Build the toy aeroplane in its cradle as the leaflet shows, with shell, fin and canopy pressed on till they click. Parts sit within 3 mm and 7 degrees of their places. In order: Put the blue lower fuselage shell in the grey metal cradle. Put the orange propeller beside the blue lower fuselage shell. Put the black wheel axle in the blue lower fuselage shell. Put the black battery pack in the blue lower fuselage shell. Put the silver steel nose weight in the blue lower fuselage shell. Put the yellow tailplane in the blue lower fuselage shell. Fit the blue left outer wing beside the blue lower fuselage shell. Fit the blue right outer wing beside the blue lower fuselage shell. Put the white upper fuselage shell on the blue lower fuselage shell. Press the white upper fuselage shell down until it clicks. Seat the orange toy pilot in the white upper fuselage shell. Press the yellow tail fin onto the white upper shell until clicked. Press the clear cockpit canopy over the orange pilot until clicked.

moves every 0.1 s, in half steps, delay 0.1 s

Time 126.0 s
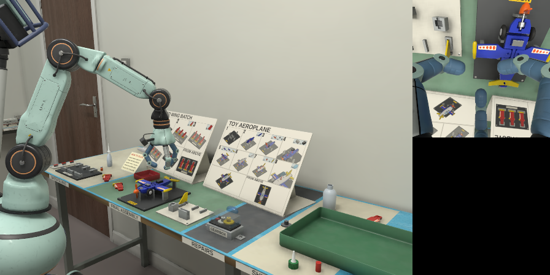C512 R459599570500600500461500592048t500468632i528516633m472515632e382497563

B502508500
B504512500
B505516500
B506520500
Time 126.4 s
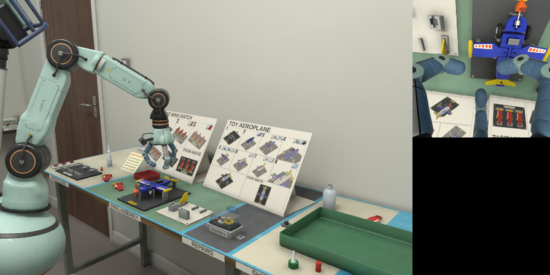C512 R457599573500600500461500592048t500468632i528516633m472515632e379497567

B507524500
B508527500
R500500502 B509529500
B509532499
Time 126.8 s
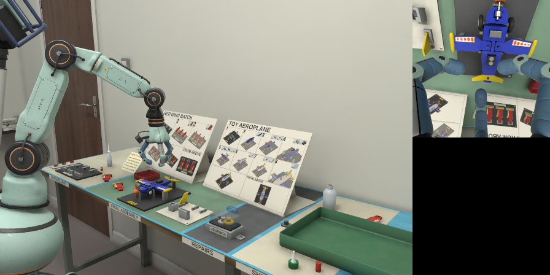C512 R451599583500600500461500592048t500468632i528516633m472515632e373497577

B510534499
B510536500
B511537500
B511537500
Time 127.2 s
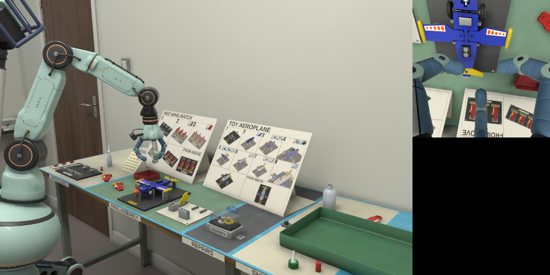C512 R444599595500600500461500592048t500468632i528516633m472515632e367497588

B512538500
B511538500
B511537499
B510536499
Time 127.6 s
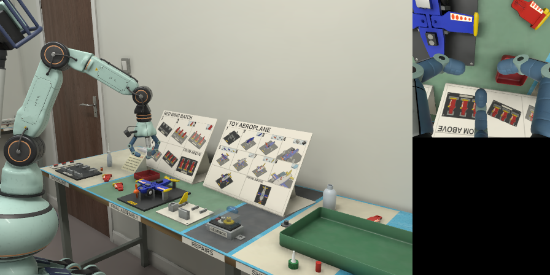C512 R436599609500600500461500592048t500468632i528516633m472515632e358497602

B510535500
B509532500
B509529500
B508526500
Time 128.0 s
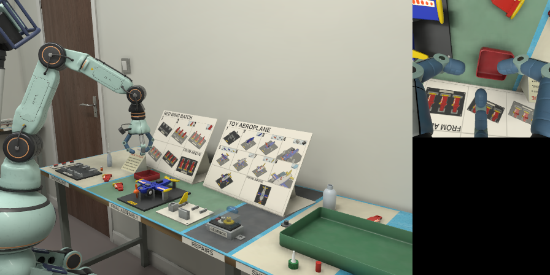C512 R427599623500600500461500592048t500468632i528516633m472515632e349497616

B507524500
B506520500
B505516500
B503512500
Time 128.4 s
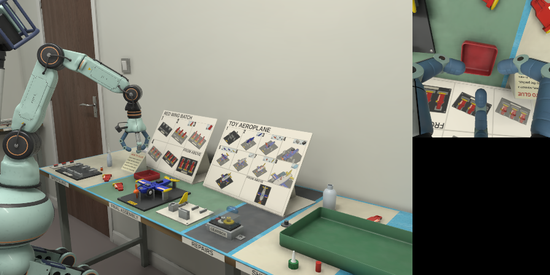C512 R421599632500600500461500592048t500468632i528516633m472515632e344497625

B502508500
hold
hold
hold
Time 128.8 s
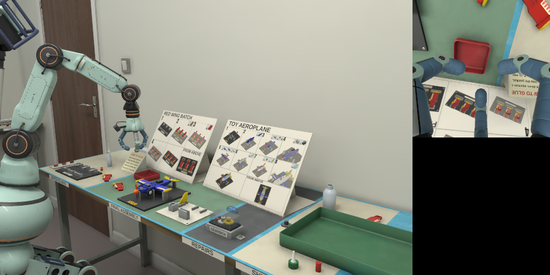C512 R419599635500600500461500592048t500468632i528516633m472515632e342497628

hold
hold
Rt500499501m499501501
Rt500492508i507504507m493505508
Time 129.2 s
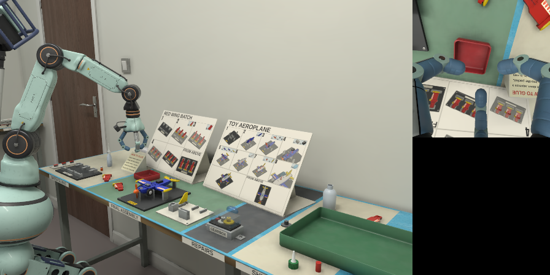C512 R420599635500600500461500592048t500468632i528516633m472515632e342497628

Rt500479514i522513514m478513515
Rt500461514i534520514m466520514
Rt500461507i531518507m469518507
Rt500473500i523513500m478513500
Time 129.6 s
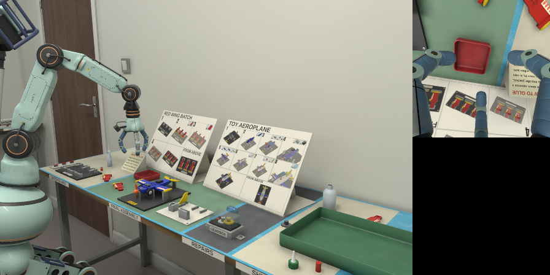C512 R420599635500600500461500592095t500446647i548528647m451528647e342497628

Rt500487498
Ri505503499
hold
R496500504t500508500i493496500m507496500
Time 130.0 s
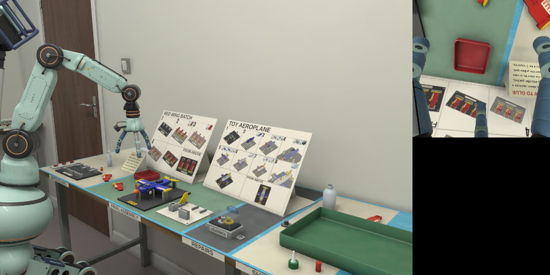C512 R420599635500600500461500592142t500418647i571541647m429541647e342497628

R485498517500496500500t500513500i489494500m510494500
R470494535500492500500m509495499
R456490554500488500500t500508499i491495499m508495499
R443490568500484500500t500506499i491495499m509495499
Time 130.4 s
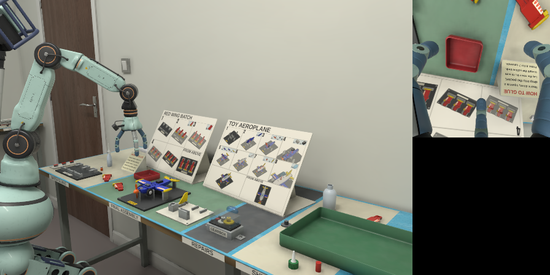C512 R415598640500600500457500590124t500430647i561535647m440535647e339496629

R437490575500482500500t500505500i490495500m510494500
R435490579500482500500t500506500i490494500m511494500
R434490583502480502500t500507500i489494500m511494500
R436490587502480502500t500508500i490494500m510494500
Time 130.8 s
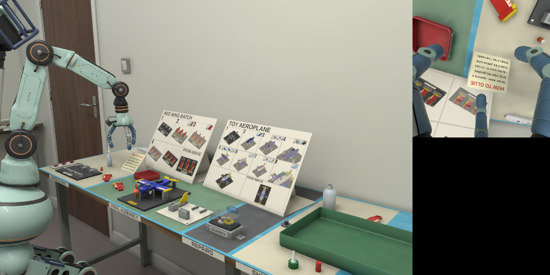C512 R401596657501600499445501584100t500438647i549528647m452528647e329493629

R440494587502482502500t500508500i496497500m504497500
R442496592502482502500t500508500i496498500m504498500
R448496592502480502500t500508500
R450498592500480502500t500498500i497498500m503498500
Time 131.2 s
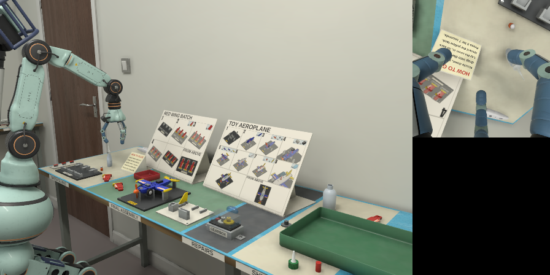C512 R388595677501600500434501575082t500448647i541524647m459524646e325492629

R452502596502482502500t500503500i492495499m508495499
R458504600502480500500t500501500i500499500m500499500
R466506603502480500500t500506500i497498500m503498500
R478512603502480502500i503502501m496502501
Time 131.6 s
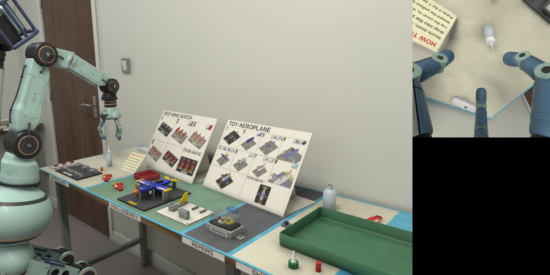C512 R378595697501600499423501564074t500451647i537521646m463521646e328494635

R494518604502478502500i502502500
R508522602502478502500
R524526601502478500500m499501500
R538532596502478500500
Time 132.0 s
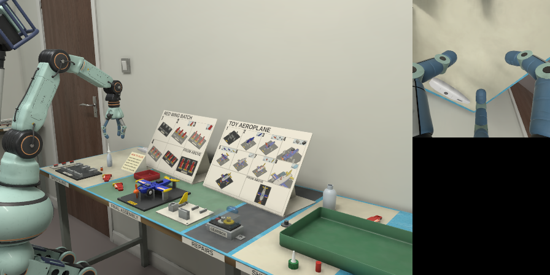C512 R377599720500600499414500551075t500454647i539523647m460523647e335501649

R552536586502480500500
R561538581502480500500
R565538579502478498500
R567538577502478498500
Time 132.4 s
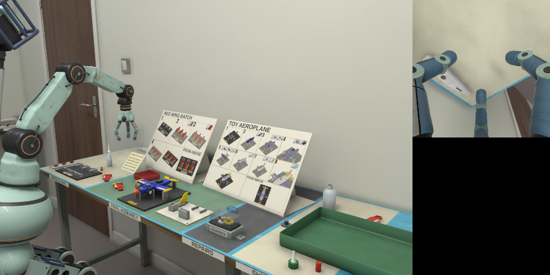C512 R387606739499600499407500537076t500454647i539523646m460523647e344514665

R563538569502484500500
R561540565502490500500
R556540558
R548538550
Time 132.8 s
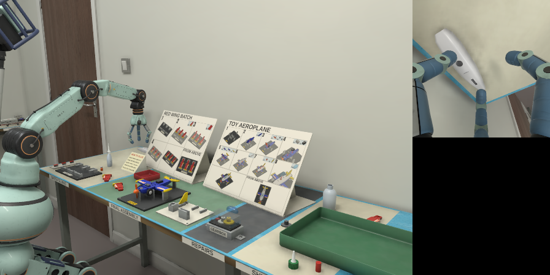C512 R400614754499600499404499526076t500454647i539523646m460523647e354536680

R538532540
R525524525
R514514511
hold
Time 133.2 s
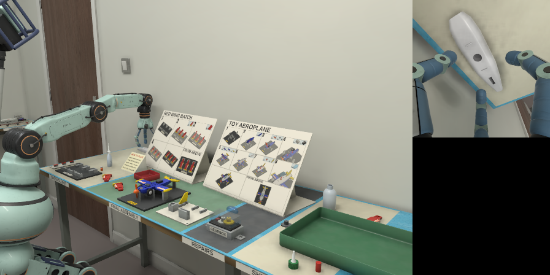C512 R406620761500600500404500527076t500454647i539523646m460523647e360562688

hold
hold
hold
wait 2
R500502500e498488498
